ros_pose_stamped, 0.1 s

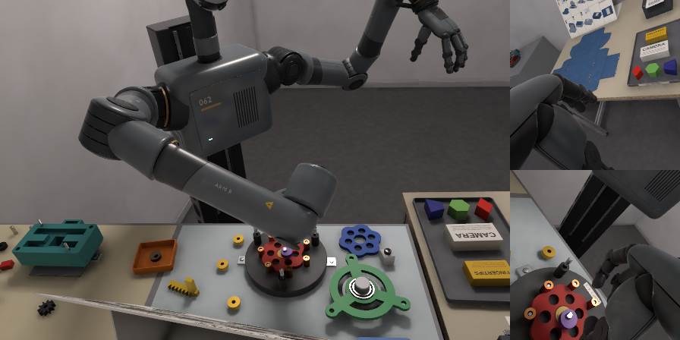R 477 -82 102, -2 0 -100, -96 28 2, 21, tips 17 20 107, 26 72 109, 6 44 74, -13 40 67. L 370 504 280, 0 0 -100, -100 0 0, 96, tips 17 13 122, 29 -106 123, 6 -107 125, -18 -107 121. Base. Camera 935 -372 663, -72 37 -58, 53 84 -12
right_pose: {position: {x: 0.4769, y: -0.0815, z: 0.1016}, orientation: {x: 0.601, y: -0.799, z: -0.006, w: 0.006}}
right_gripper: {position: 0.0210}
right_thumb: {thumb_x: 0.0173, thumb_y: 0.0204, thumb_z: 0.1074}
right_index: {index_x: 0.0263, index_y: 0.0723, index_z: 0.1095}
right_middle: {middle_x: 0.0056, middle_y: 0.0436, middle_z: 0.0744}
right_ring: {ring_x: -0.0131, ring_y: 0.0402, ring_z: 0.0665}
left_pose: {position: {x: 0.3704, y: 0.5042, z: 0.2804}, orientation: {x: 0.707, y: -0.707, z: 0.000, w: 0.001}}
left_gripper: {position: 0.0960}
left_thumb: {thumb_x: 0.0169, thumb_y: 0.0126, thumb_z: 0.1220}
left_index: {index_x: 0.0291, index_y: -0.1060, index_z: 0.1235}
left_middle: {middle_x: 0.0056, middle_y: -0.1069, middle_z: 0.1246}
left_ring: {ring_x: -0.0180, ring_y: -0.1070, ring_z: 0.1210}
base: {forward: 0.0000, left: 0.0000, turn_left: 0.000}

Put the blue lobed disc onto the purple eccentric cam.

right_pose: {position: {x: 0.4771, y: -0.0814, z: 0.1044}, orientation: {x: 0.602, y: -0.799, z: -0.006, w: 0.007}}
right_gripper: {position: 0.0215}
right_thumb: {thumb_x: 0.0174, thumb_y: 0.0205, thumb_z: 0.1074}
right_index: {index_x: 0.0267, index_y: 0.0723, index_z: 0.1094}
right_middle: {middle_x: 0.0056, middle_y: 0.0439, middle_z: 0.0741}
right_ring: {ring_x: -0.0131, ring_y: 0.0402, ring_z: 0.0666}
left_pose: {position: {x: 0.3704, y: 0.5041, z: 0.2805}, orientation: {x: 0.707, y: -0.707, z: 0.000, w: 0.000}}
